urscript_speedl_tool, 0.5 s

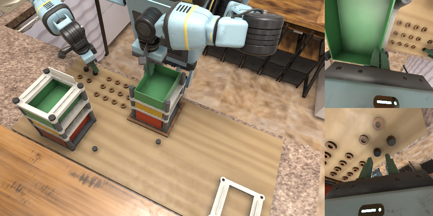R -274 786 741, 17 98 12, -57 0 82, 36. L -17 641 592, 0 100 0, -90 0 43, 2. Base. Camera 845, 4 83 56, 100 -5 0

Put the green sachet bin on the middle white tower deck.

speedl(in_tool([0.000, 0.000, 0.000, 0.00, 0.00, 0.00]), a=5) # right
rq_move(172) # right
speedl(in_tool([0.000, 0.000, 0.001, 0.00, -0.01, 0.00]), a=5) # left
rq_move(216) # left
set_base([0.000, 0.000, 0.000])
